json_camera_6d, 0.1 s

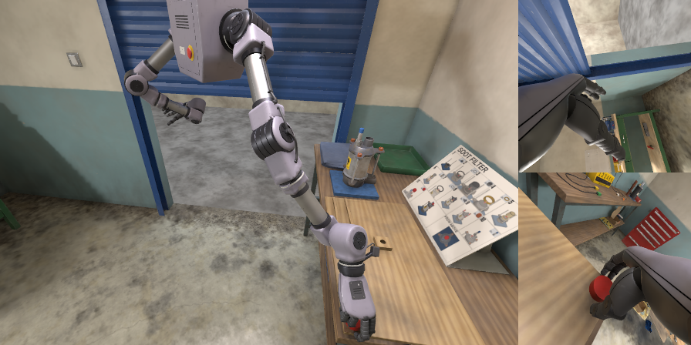R 254 389 632, -2 84 55, 12 54 -83, 58, tips 15 10 124, 24 83 125, 5 83 125, -11 40 66, -27 38 59. L -522 -309 1362, -84 54 5, 37 64 -68, 96, tips 15 12 123, 26 -105 124, 5 -106 125, -16 -106 122, -40 -102 103. Base. Camera 1543, 1 -84 -54
{"right": {"position": [0.254, 0.389, 0.632], "rotation": [0.993, -0.051, 0.109, 0.119, 0.545, -0.830], "gripper": 0.058, "thumb": [0.015, 0.010, 0.124], "index": [0.024, 0.083, 0.125], "middle": [0.005, 0.083, 0.125], "ring": [-0.011, 0.040, 0.066], "little": [-0.027, 0.038, 0.059]}, "left": {"position": [-0.522, -0.309, 1.362], "rotation": [0.396, 0.553, 0.733, 0.367, 0.636, -0.679], "gripper": 0.096, "thumb": [0.015, 0.012, 0.123], "index": [0.026, -0.105, 0.124], "middle": [0.005, -0.106, 0.125], "ring": [-0.016, -0.106, 0.122], "little": [-0.040, -0.102, 0.103]}, "base": [0.000, 0.000, 0.000]}

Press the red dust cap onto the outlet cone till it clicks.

{"right": {"position": [0.255, 0.389, 0.631], "rotation": [0.993, -0.052, 0.109, 0.120, 0.542, -0.832], "gripper": 0.058, "thumb": [0.015, 0.011, 0.124], "index": [0.024, 0.082, 0.125], "middle": [0.005, 0.082, 0.125], "ring": [-0.011, 0.040, 0.066], "little": [-0.027, 0.038, 0.060]}, "left": {"position": [-0.522, -0.309, 1.362], "rotation": [0.396, 0.554, 0.732, 0.368, 0.635, -0.679], "gripper": 0.096, "thumb": [0.015, 0.012, 0.123], "index": [0.026, -0.105, 0.124], "middle": [0.005, -0.106, 0.125], "ring": [-0.016, -0.106, 0.122], "little": [-0.040, -0.102, 0.103]}, "base": [0.000, 0.000, 0.000]}
